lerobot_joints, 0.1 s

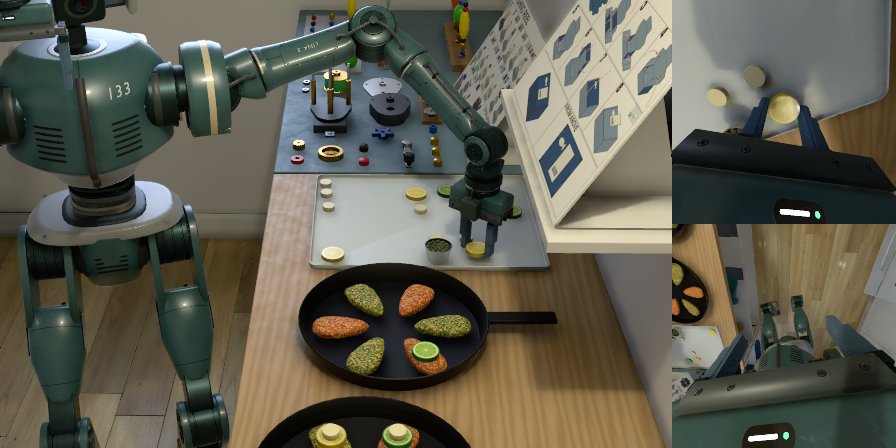R joints 159 15 -117 76 -27 105 -126, 346 -67 475, 0 0 -100, 0 -100 0, 110. L joints 18 107 -56 77 118 -59 96, 257 680 28, 1 0 -100, 80 60 1, 41. Torso joints 392. Base. Camera 1650 70 1014, -82 20 -53, 24 97 -1
{"right_j1.pos": 158.5, "right_j2.pos": 14.7, "right_j3.pos": -116.7, "right_j4.pos": 76.0, "right_j5.pos": -26.7, "right_j6.pos": 105.3, "right_j7.pos": -126.4, "right_grip.pos": 100, "left_j1.pos": 18.2, "left_j2.pos": 106.7, "left_j3.pos": -55.9, "left_j4.pos": 77.4, "left_j5.pos": 117.6, "left_j6.pos": -59.2, "left_j7.pos": 95.8, "left_grip.pos": 37, "t1.pos": 392.1, "forward.pos": 0.0, "left.pos": 0.0, "turn_left.pos": 0.0}

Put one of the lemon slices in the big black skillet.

{"right_j1.pos": 158.5, "right_j2.pos": 14.8, "right_j3.pos": -116.7, "right_j4.pos": 76.0, "right_j5.pos": -26.7, "right_j6.pos": 105.2, "right_j7.pos": -126.4, "right_grip.pos": 100, "left_j1.pos": 18.4, "left_j2.pos": 108.7, "left_j3.pos": -52.8, "left_j4.pos": 80.1, "left_j5.pos": 116.7, "left_j6.pos": -61.8, "left_j7.pos": 97.9, "left_grip.pos": 36, "t1.pos": 392.1, "forward.pos": 0.0, "left.pos": 0.1, "turn_left.pos": 0.0}
